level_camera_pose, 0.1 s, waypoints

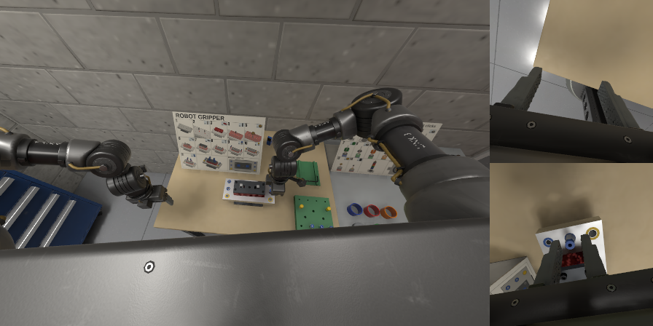R 128 686 271, 0 100 0, -8 0 -100, 26. L -333 643 197, 0 100 0, 100 0 6, 76. Base. Camera 793, 0 86 51, 100 0 0
R532672318500600500492500400026 L417661299500600500600500506076 B500500500

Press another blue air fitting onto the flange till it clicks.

R554674304500600500492500400026 B499500500
